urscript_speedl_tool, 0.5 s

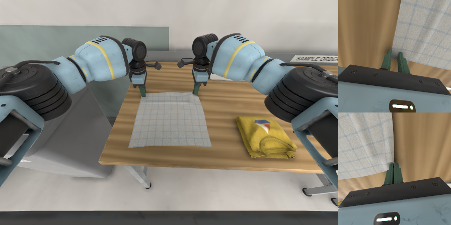R 132 376 454, 1 100 -2, -1 2 100, 1. L -129 389 460, 1 100 1, 1 1 -100, 18. Base. Head 0 50. Camera 402, 0 76 64, 100 0 0

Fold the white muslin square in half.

speedl(in_tool([0.000, 0.000, 0.000, 0.00, 0.00, 0.00]), a=5) # right
rq_move(255) # right
speedl(in_tool([0.001, 0.008, 0.000, 0.00, 0.00, 0.00]), a=5) # left
rq_move(231) # left
set_base([0.000, 0.000, 0.000])
set_head([0.00, 0.00])
